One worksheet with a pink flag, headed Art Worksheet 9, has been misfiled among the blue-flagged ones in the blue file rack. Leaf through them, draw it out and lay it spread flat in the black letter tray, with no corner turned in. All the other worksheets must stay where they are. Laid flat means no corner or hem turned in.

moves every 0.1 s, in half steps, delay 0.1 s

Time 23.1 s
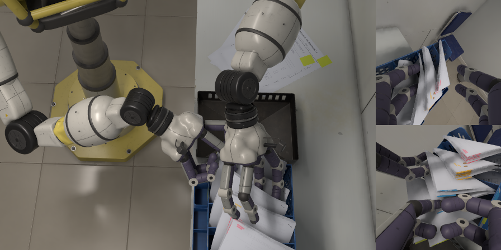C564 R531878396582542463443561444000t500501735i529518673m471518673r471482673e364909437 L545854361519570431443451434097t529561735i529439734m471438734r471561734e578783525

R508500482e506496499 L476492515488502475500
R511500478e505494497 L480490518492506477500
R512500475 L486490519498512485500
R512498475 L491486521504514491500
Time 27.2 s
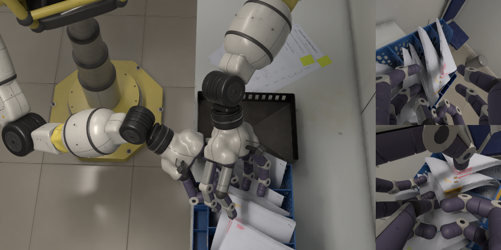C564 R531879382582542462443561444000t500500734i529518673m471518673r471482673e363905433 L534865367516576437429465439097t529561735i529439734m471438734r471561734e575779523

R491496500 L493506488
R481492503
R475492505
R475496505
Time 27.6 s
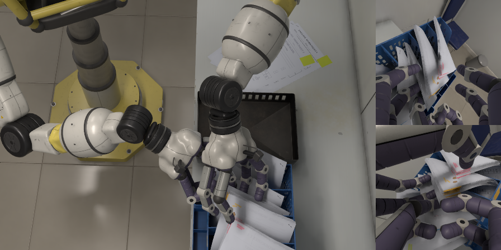C564 R529878382583542462444561444000t500500734i529518673m471518673r471482673e362905433 L533866365516576437429465439097t529561735i529439734m471438734r471561734e573780520

R483498502 L500502500
hold
hold
hold
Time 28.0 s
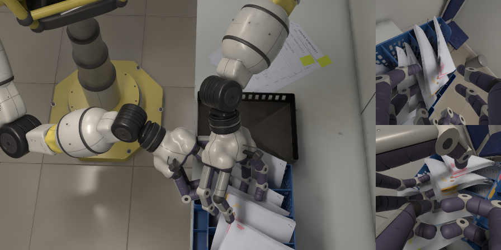C564 R526877383583542462444561444000t500500734i529518673m471518673r471482673e359906432 L533866365516576437429464439097t529561735i529439734m471438734r471561734e573780520

R462496514502500499500
R427492529504500498500
R415490529514502492500
R431492524525504488500e461540520
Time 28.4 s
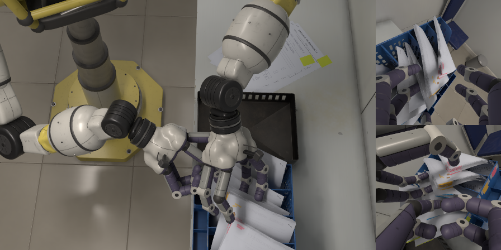C564 R517876387583541463444562445000t500500735i529518673m471518673r471482673e354909432 L533866365516576437429464439097t529561735i529439734m471438734r471561734e573780520

R448496517532504487500e478538526
R459496513533504486500
R465496510533506486500 L494500501
R466498509535506485500 L489500501
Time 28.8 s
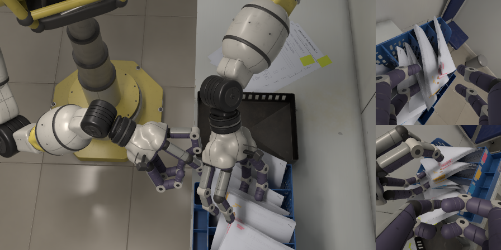C564 R506875391586540469450578463000t500500734i529518673m471518673r471482673e348918437 L533866365516576437429464439097t529561735i529439734m471438734r471561734e573780520

R474498510535506485500 L486500503e498502496
R480498509533506486500 L487496505
R490500510533506486500 L489498506
R491500509533506486500 L493498504
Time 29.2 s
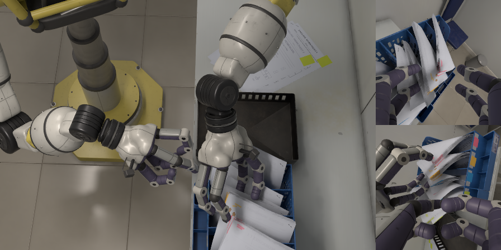C564 R501874393589538475458590486000t500500735i529518673m471518673r471482673e347924443 L530866366516576437429464439097t529561735i529439734m471438734r471561734e573780520

R493500508532506484500
R495500507532506484500
R496500509532506484500e522526547
R495500507533506486500 L500500500
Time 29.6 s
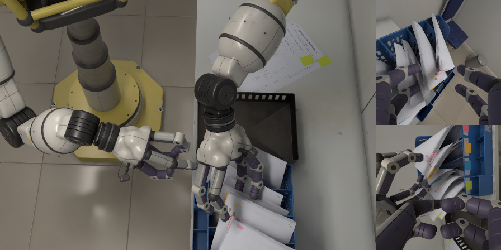C564 R500874395592533480468594510000t500500735i529518673m471518673r471482673e349929451 L530866366516576437429464439097t529561735i529439734m471438734r471561734e573779520

R496500509532508484500
R495500507532508484500
R494500510532506484500
R493498508531506485500
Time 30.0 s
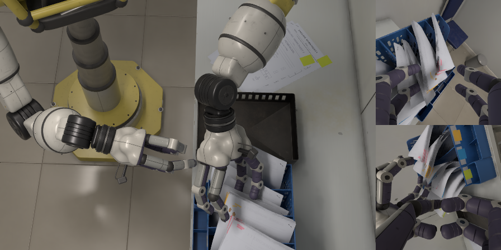C564 R499874397595528483478592531000t500500734i529518673m471518673r471482673e353934461 L529866366516576437429464439097t529561735i529439734m471438734r471561734e573780520

R495500512532506484500
R497500511532506484500
R496500509533506486500e505516538
R495500507529506486500e488514520
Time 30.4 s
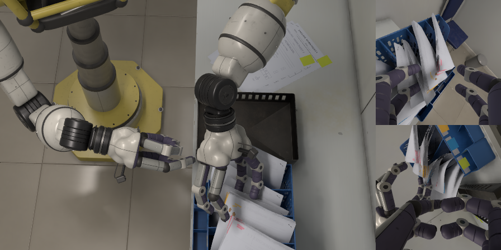C564 R498873399597520485491583556000t500500735i529518673m471518673r471482673e357938471 L530866366516576437429464439097t529561735i529439734m471438734r471561734e573780520

R496500505518504492500e484510509
R499502503507502496500
hold
hold
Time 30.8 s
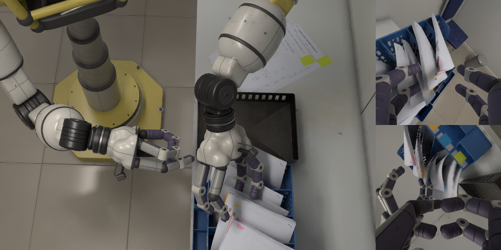C564 R497873400597517485497576565000t500500734i529518673m471518673r471482673e355940474 L530866366516576437429464439097t529561735i529439734m471438734r471561734e573779520

hold
Rt501499501m500500501r500500501
Rt505483506i500506517m500506517r500494517
Rt512448512i500532549m500531549r500469549
Rt519414507i500573559m500572559r500428559
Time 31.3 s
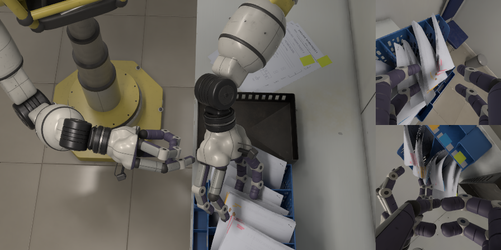C564 R497873400597517485497576565005t503490739i529521684m471521684r471479684e355940474 L530866366516576437429464439097t529561735i529439734m471438734r471561734e573779520

Rt520410495i500589539m500589539r500411539
Rt514445491
Rt509469490m500530499r500470499
Rt506487495i500509499m500510499r500490499
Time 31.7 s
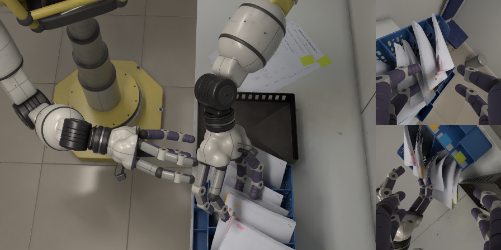C564 R497873400597517485497576565186t524396740i529608736m471607736r471393736e355940474 L530866366516576437429464439097t529561735i529439734m471438734r471561734e573779520

hold
Ri500502500
Rt500505499i500501498m500501498r500499498
Rt500507502i500493502m500493502r500507502
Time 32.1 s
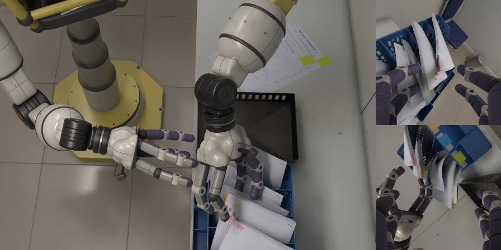C564 R497873400597517485497576565202t530383735i529617735m471617735r471383735e355940474 L530866366516576437429464439097t529561735i529439734m471438734r471561734e573779520

Rt500526508i500483505m500483505r500517505
Rt500526507i500483505m500483505r500517505
Rt500526507i500483505m500483505r500517505
Rt500527505i500483504m500483504r500517504
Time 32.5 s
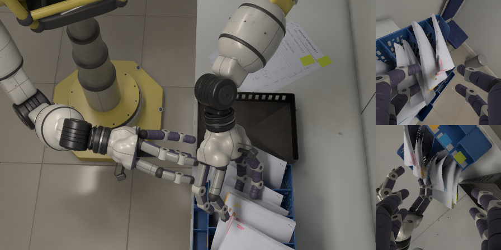C564 R497873400597517485497576565171t530406741i529603739m471603739r471397738e355940474 L530866366516576437429464439097t529561735i529439734m471438734r471561734e573779520

Rt500527503i500482503m500482503r500518503
Rt500527502i500482503m500482503r500518503
Rt500522500i500482502m500482502r500518502
Rt500516498i500482501m500482501r500518501
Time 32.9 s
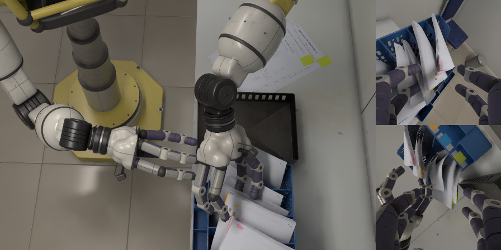C564 R497873400597517485497576565111t530443746i529580743m471580743r471420743e355940474 L530866366516576437429464439097t529561735i529439734m471438734r471561734e573779520

Rt500510498i500482501m500482501r500518501
Rt500509497i500482500m500482500r500518500
Rt500510496i500483499m500483499r500517499
Rt500510496i500507498m500507498r500493498
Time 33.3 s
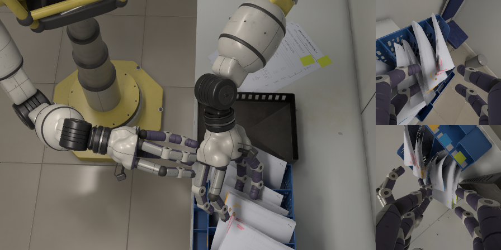C564 R497873400597517485497576565072t530459744i529557744m471558744r471442744e355940474 L530866366516576437429464439097t529561735i529439734m471438734r471561734e573779520

Rt500510495i500483498m500483498r500517498
Rt500510495i500483498m500483498r500517498
Rt500509495i500483498m500483498r500517498
Ri500486497m500483497r500517497
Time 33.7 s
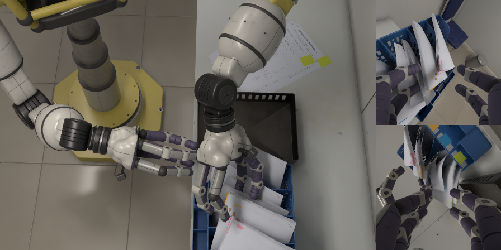C564 R497873400597517485497576565042t530473737i529541742m471542742r471458742e355940474 L530866366516576437429464439097t529561735i529439734m471438734r471561734e573779520

Ri500490497m500483496r500517496
Ri500490497m500483496r500517496
Ri500493497m500484495r500516495
Ri500494497m500484495r500516495
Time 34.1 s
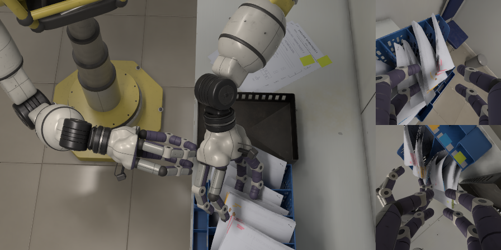C564 R497873400597517485497576565027t530477735i529529738m471523737r471477737e355940474 L530866366516576437429464439097t529561735i529439734m471438734r471561734e573779520

Ri500495497m500484494r500516494
Rm500485494r500515494
Rm500485493r500515493
hold
R502500499498500501500m500486493r500514493
R514500497489500506500r500514493
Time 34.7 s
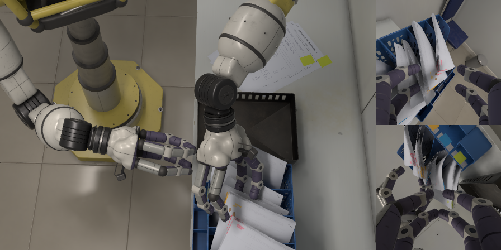C564 R497873400597517485497576565021t530477735i529524735m471510733r471490733e355940474 L530866366516576437429464439097t529561735i529439734m471438734r471561734e573779520

R528500493480500509500m500486493
R537498493475500512500
R539500492472502511500
R545500491472502511500m500485493r500514493
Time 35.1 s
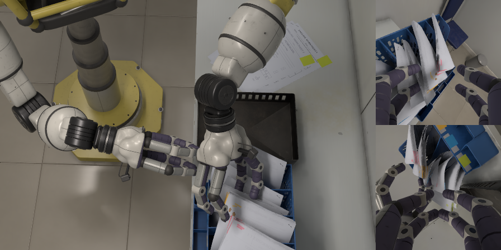C564 R502873399596520483492583556021t530477735i529524735m471510732r471490732e356937469 L530866366516576437429465439097t529561735i529439734m471438734r471561734e573779520

R552504490475500512500
R563508486482500508500r500515493
R569514485490502503500
R550512491
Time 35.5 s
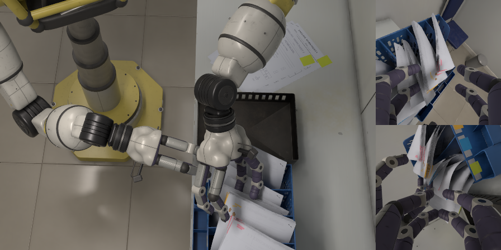C564 R513874396595524479486591540021t530477735i529524735m471510732r471490732e360932463 L530866366516576437429465439097t529561735i529439734m471438734r471561734e573779520

R519504497
hold
R498498501500500500500
hold
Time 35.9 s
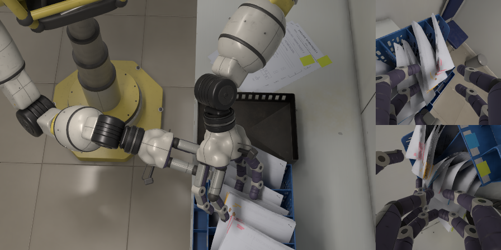C564 R519876395594524478486591539021t530477735i529524735m471510732r471490732e363931463 L529866366516576437429465439097t529561735i529439734m471438734r471561734e573779520

hold
R512502498
R523506496e500490484
R528508493e494486473
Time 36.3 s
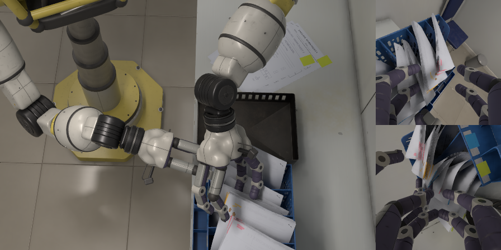C564 R520876395594524478486591539021t530477735i529524735m471510732r471490732e364930462 L529866366516576437429465439097t529561735i529439734m471438734r471561734e573779520

R523508492e493488474
R521504493502500499500e501490486
R518504495504500498500
R515502494504502498500
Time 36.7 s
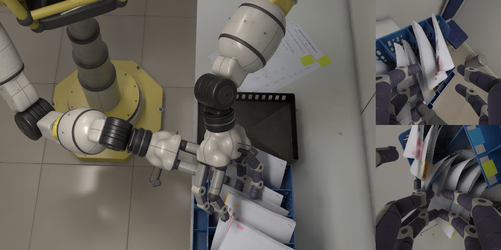C564 R525877393594524478486591539021t530477735i529524735m471510732r471490732e363928458 L529866366516576437429465439097t529561735i529439734m471438734r471561734e573779520

R512500493504502498500
R511498494
R509498495
R505498497
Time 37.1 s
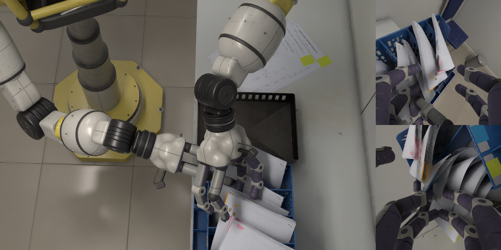C564 R528877392595524478487590542021t530477735i529524735m471510732r471490732e366926458 L530866366516576437429465439097t529561735i529439734m471438734r471561734e573779520

hold
hold
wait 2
Rt500505500i500494500m500500503r500500503
Rm500500503
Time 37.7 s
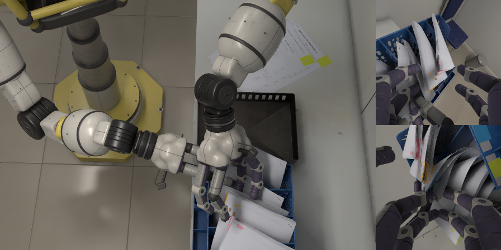C564 R529877392595524478487590541021t530477735i529524735m471510732r471490732e366926458 L530866366516576437429464439097t529561735i529439734m471438734r471561734e573779520

Rt500506500i500494500m500498502r500502502
Rt500506500i500494500m500494500r500506500
Rt500505500i500494500m500493499r500507499
Rt500505500i500494500
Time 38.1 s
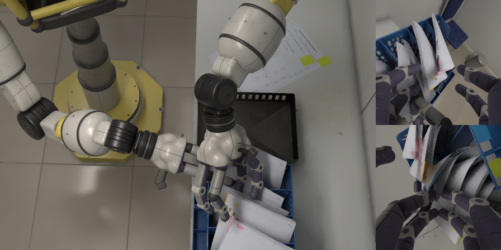C564 R529877392595524478487590541007t530484735i529517735m471511736r471489736e366926458 L530866366516576437429464439097t529561735i529439734m471438734r471561734e573779520

Rt500505500i500494500
Rt500506500i500493500
Rt500507499i500492499
Rt500506497i500492496m500491496r500510496
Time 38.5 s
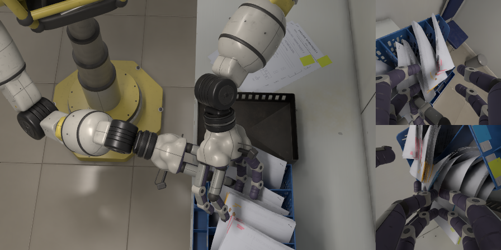C564 R529877392595524478487590541000t530488736i529513737m471511737r471489737e366926458 L530866366516576437429464439097t529561735i529439734m471438734r471561734e573779520

Rt500511495i500486493m500484493r500516493
Rt500515493i500479490m500479490r500521490
Rt500515493i500478490m500478489r500522489 L506492503
Rm500478490r500522490 L516484507
L524468514497502499500
L528456521496502500500e524494539
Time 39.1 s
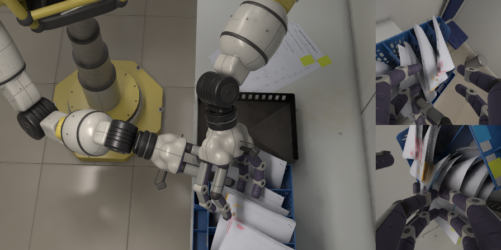C564 R529877392595524478487590541000t530488736i529513736m471510736r471490736e366926458 L531864367516576437429465439097t529561735i529439734m471438734r471561734e573779521

R499494503502500499500 L523440526495502498500e523488546
R497484506504502495500 L517432527494502497500e518482545
R490472508509504488500e493510508 L520436528498496505500e513482541
R489462509514508481500e483514507 L526450531505486518500e513490532
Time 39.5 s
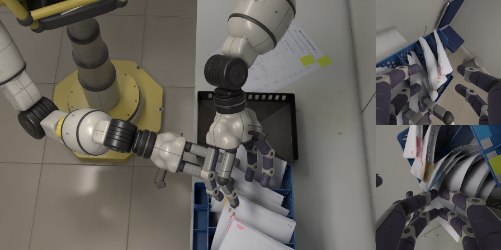C564 R528875392595522478490589544000t530488736i529513736m471510736r471490736e366926459 L536851372516573433428463442097t529561735i529439734m471438734r471561734e578776530

R486462508518510474500e488524525 L532460528509482525500
R486460508520508471500e503530551 L530464529512482525500
R484458509521506468500 L531460531512482525500
R487462505521506468500 L530460529511482524500
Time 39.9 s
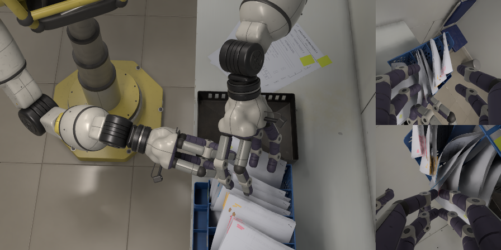C564 R525866394596508474508583556000t529488736i529513736m471510736r471490736e365931464 L542843379511579439443455431097t529561735i529439734m471438734r471561734e581775537

R492480502512504480500 L520476519507488517500
R497494499504502491500
hold
hold
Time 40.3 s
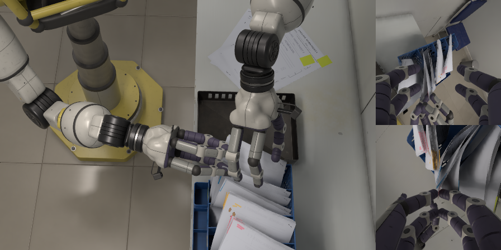C564 R524861394596499472519577562000t530488736i529513736m471510736r471490736e367934472 L545838383507582443452452426097t529561735i529439734m471438734r471561734e582775540

hold
hold
hold
hold
R494486501510502490500e492506502 L498504496500496500500t500494500i500506500m500506500r500494500
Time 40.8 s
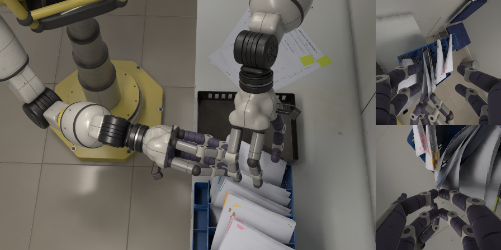C564 R524861394596498472519577561000t530488736i529513736m471510736r471490736e367934472 L545838382507582443452453426097t529561735i529439734m471438734r471561734e582774540

R488474502518502479500e484512504 L496506493500494500500t500488500i500512500m500512500r500488500
R480466502520500471500e486516517 Lt500488500i500512500m500512500r500488500
R479466500519498469500e492516527 L499500498500498500500t500488500i500512500m500512500r500488500
R480464502521498468500e493514529 Lt500487500i500512500m500512500r500488500
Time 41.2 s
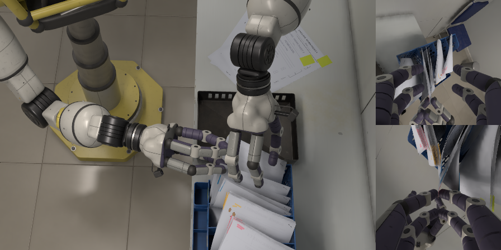C564 R521856394595487471530565570000t530488736i529513736m471510736r471490736e365936474 L544839381509582443454453425074t529550735i529450735m471449734r471550735e581774539

R480466502521496468500e494514526 L500500500t500488500i500512500m500512500r500488500
R481470499519496469500e493512520 Lt500494500i500505500m500510500r500495500
R485476497517496472500e493510513 Lt500497500i500505500m500504500r500495500
R492486498511498483500 Lt500498500i500502500r500498500
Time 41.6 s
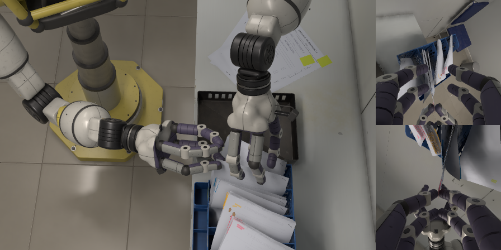C564 R517848394591472470540546579000t530488736i529513736m471510736r471490736e364939479 L544839381509582443454453425051t529537735i529461734m471462734r471539734e581774538

Lt500492498i500509498m500507498r500491498
R501498502 Lt500497499i500503499m500503499r500497499
Lt500501500i500500501m500501500r500500501
Lt500504501i500497501r500503501
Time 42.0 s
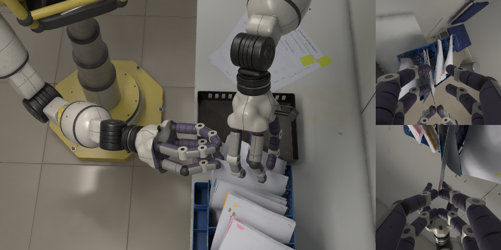C564 R516847394590468470542541581000t530488736i529513736m471510736r471490736e364940481 L544839381509582443454453425040t529532734i529467733m471466733r471533733e581774539

Li500498501m500498501
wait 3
L499502503500498500500t500499500i500501500r500499500
L497508515500488500500t500495500i500505500m500504500r500495500
L495516528500480500500
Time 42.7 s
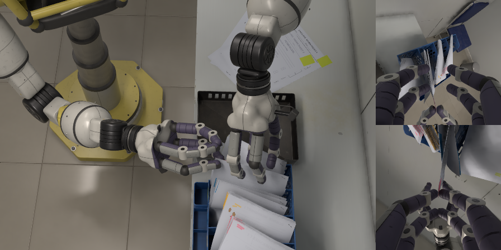C564 R516847394590468470542542581000t530488736i529513736m471510736r471490736e364940481 L544839382509582443455453424045t529535734i529464735m471465734r471536734e581774539

L491526525502482499500t500495500i500505500m500504500r500495500
L490534515505490497500t500495500i500505500m500504500r500495500e493498488
L491542500507496496500t500495500i500505500m500504500r500496500
L492544493t500495500i500505500m500504500r500496500
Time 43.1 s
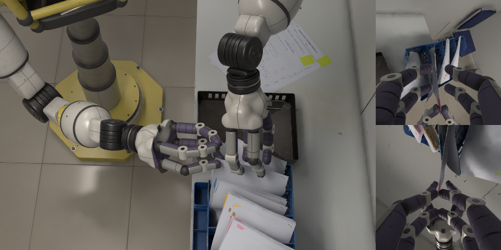C564 R516847394590468470542542581000t530488736i529513736m471510736r471490736e364939480 L543845386516582446463454419031t529528734i529471735m471470734r471529734e580772539

L491536489505500497500t500495500i500505500m500504500r500496500
L492530490t500496500i500505500m500504500r500496500
L495518491t500496500i500505500m500504500r500496500
Lt500496500i500505500m500504500r500496500
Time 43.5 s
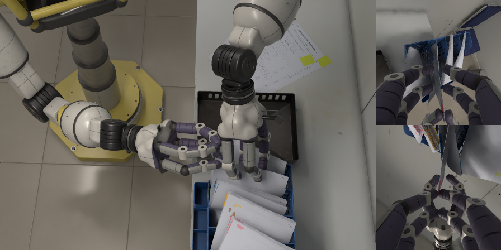C564 R516847394590468470542541581000t530488736i529513736m471510736r471490736e364939481 L542853384518584449463457418019t529522734i529477735m471474734r471524734e578772534

L500498500500500500500t500496500i500505500m500504500r500496500
Lt500496500i500505500m500504500r500496500
Lt500496500i500505500m500504500r500496500
Lt500496500i500505500m500504500r500496500
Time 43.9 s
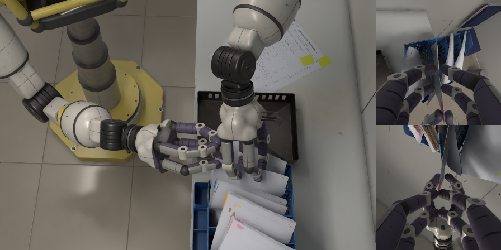C564 R516847394590468470542542581000t530488736i529513736m471510736r471490736e364939481 L541853384518584449463457417008t529517734i529483735m471479734r471520734e577772533

Lt500496500i500505500m500504500r500495500
Lt500496500i500505500m500504500r500495500
Lt500496500i500505500m500504500r500495500
Lt500495500i500506499m500504500r500495500
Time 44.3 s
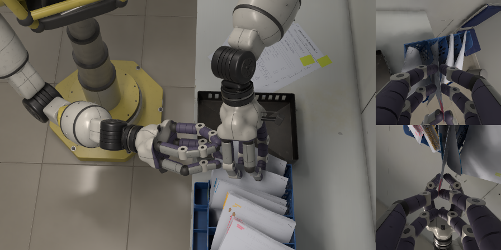C564 R516847394590468470542542581000t530488736i529513736m471510736r471490736e364939481 L541853384518584449463457418000t529513735i529487735m471484734r471514734e577772533

Lt500499499i500503499m500504500r500495500
Lm500504500r500495500
Lt500499499m500505500r500494500
Lm500506500
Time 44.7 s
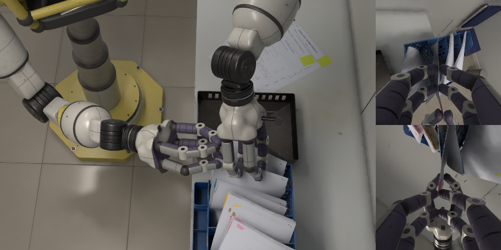C564 R516847394590468470542541581000t530488736i529513736m471510736r471490736e364939481 L541853384518584449463457418000t529514735i529488736m471486735r471511736e577772533

Li500503499m500502499r500497499
Lt500493497i500511496m500510495r500489495
Lt500488495i500518492m500517492r500482491
Lt500485493i500523490m500522490r500477489
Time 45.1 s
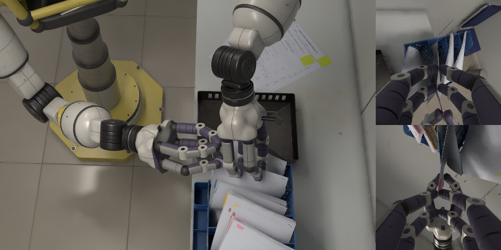C564 R516847394590468470542541581000t530488736i529513736m471510736r471490736e364939480 L541853384518584449463457417000t529513735i529488735m471486735r471510736e577772533

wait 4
Rt500509495i500485493m500486493r500514493
Rt500496498i500500497m500502497r500498497
Rt500487499i500512498m500514498r500485498
Rt500486499i500515499m500516499r500484499
hold
Rt500496500i500506501
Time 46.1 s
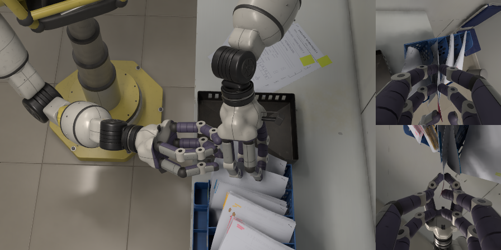C564 R516847394590468470542541581023t530475734i529524734m471523734r471477734e364939481 L542853384518584449463457417000t529513735i529488735m471486735r471510736e577772533

Ri500501500
hold
R496502500
R492504502t500501500
R479508507
